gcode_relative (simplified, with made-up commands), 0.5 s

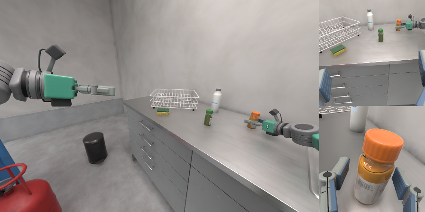R 831 -412 955, 91 37 -21, 38 -93 0, 67. L 420 247 1195, 75 -63 -22, -61 -78 14, 116. Base. Head 12 20. Camera 134 20 1264, 92 20 -34, 22 -98 0

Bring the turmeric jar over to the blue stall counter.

T1 G91 G1 X0.3 Y0.8 Z-0.2 A0.0 B0.2 C0.1 S27.0
